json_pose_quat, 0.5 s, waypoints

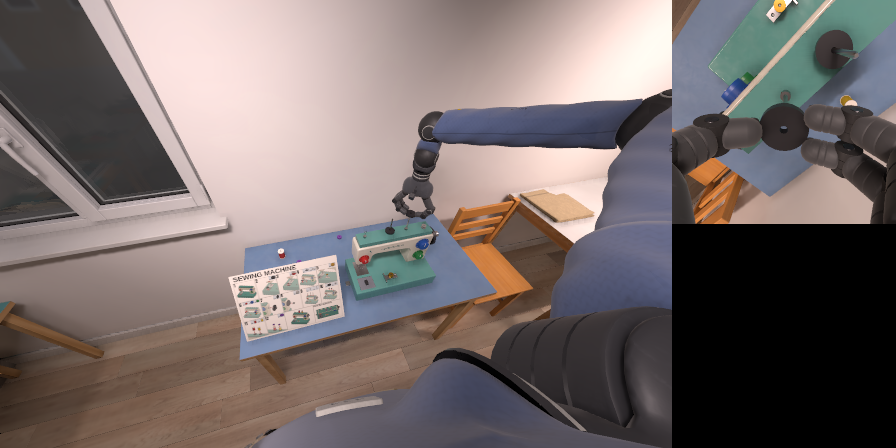R 676 -566 1109, -1 -3 -100, 82 57 -3, 31, tips 0 -29 159, 15 25 160, -15 25 160. Base. Head -20 45. Camera 133 -38 1745, 66 -24 -71, -34 -94 0
{"arm": {"position": [0.676, -0.566, 1.109], "rotation": [0.003, 0.465, 0.885, -0.017], "gripper": 0.031, "thumb": [0.000, -0.029, 0.159], "index": [0.015, 0.025, 0.160], "middle": [-0.015, 0.025, 0.160]}, "base": [0.000, 0.000, 0.000], "head": [-0.349, 0.784]}

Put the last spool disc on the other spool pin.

{"arm": {"position": [0.676, -0.566, 1.097], "rotation": [0.002, 0.465, 0.885, -0.016], "gripper": 0.016, "thumb": [0.000, -0.023, 0.156], "index": [0.015, 0.020, 0.159], "middle": [-0.015, 0.020, 0.158]}}
